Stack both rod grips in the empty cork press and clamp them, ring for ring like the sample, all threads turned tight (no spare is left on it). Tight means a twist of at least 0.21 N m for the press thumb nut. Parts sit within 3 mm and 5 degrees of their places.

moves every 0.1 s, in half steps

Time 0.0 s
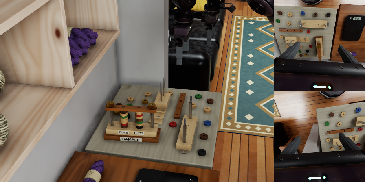C531 R578686673500600500470500405110e648601697 L535662579500600500470500405110e589589524

R502498498 L502498498
R502496498 L502496498
R502488498e496490499 L504488497e497490505
R502476500e496476499 L504478499e497478505
R504464499e494466499 L504466499e495468505
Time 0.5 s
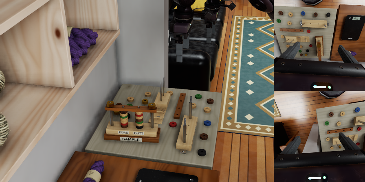C531 R577682673500600500470500405110e648599697 L535658579500600500470500405110e589587524

R504456497e493460497 L504458497e495462507
R502448498e495454495 L502448498e500458508
R502448498e497454495 L502448498e500456510
R502454500e495458497 L502454498e498458509
R502458500e493460497 L502458498e497460507
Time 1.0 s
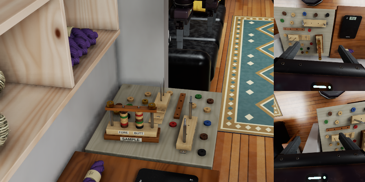C531 R578669673500600500470500405110e648587697 L535645579500600500470500405110e590575524

R502458498e493460497 L502460500e497462505
R504460497e494460499 L502462500e495462505
R504460497e494460499 L504460497e495462505
R504458497e493460497 L504458497e497462505
R502460498e493460497 L504460497e497462505
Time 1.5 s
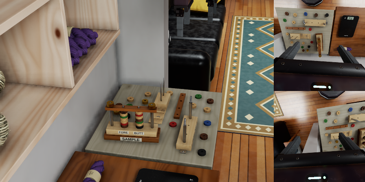C531 R578658673500600500470500405110e648576697 L535634579500600500470500405110e589564524

R502460500e493460497 L502460498e497462507
R502460500e493460497 L502460498e497462507
R502458498e493460497 L502460500e495462507
R504458497e494460499 L504458497e495462505
R504458497e494460499 L504458497e497460505
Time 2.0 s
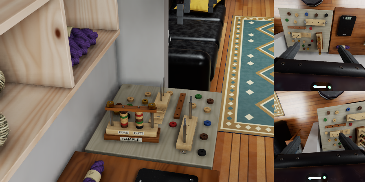C531 R578647673500600500470500405110e648565697 L535623579500600500470500405110e589553524

R504458497e493458497 L504456497e497460507
R502458500e493458497 L504458497e495460507
R502462500e492460500 L502464500e495462505
R502470498e490464500 L502472500e492466502
R502482498e492478500 L502482498e493478504
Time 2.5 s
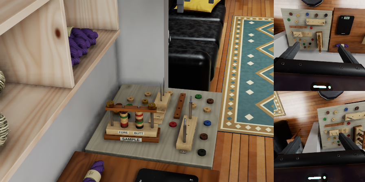C531 R578637673500600500470500405110e648554697 L535613579500600500470500405110e589542524

hold
hold
hold
hold
R504496497
B501500501
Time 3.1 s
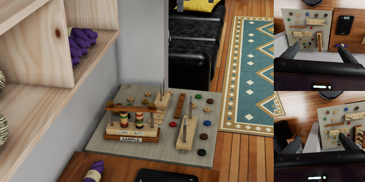C531 R578637673500600500470500405110e648553698 L535613579500600500470500405110e589541524

L504498497 B504500508
B509500520
B515500534
B522500546
B527500556
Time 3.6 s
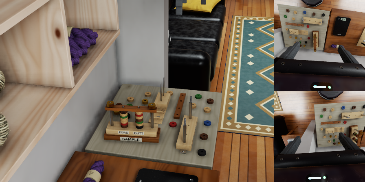C531 R564637666500600500479500402110e630553697 L531612569500600500479500402110e589541519

B530500565
B533501571
B535501574
B534501574
B533501572
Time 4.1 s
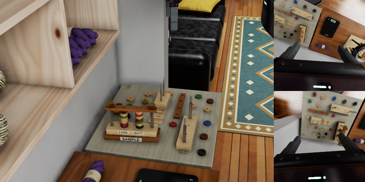C531 R527637639500600500506500400110e584553687 L521613536500600500506500400110e592540503

B531501568
B528501561
B524501552
B519500541
B513500529
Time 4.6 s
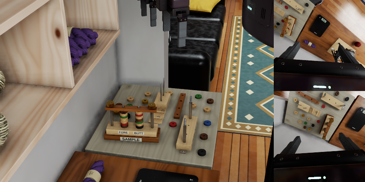C531 R504637610500600500528500404110e550553669 L521613508500600500527500404110e597540491

B507500515
hold
hold
hold
hold
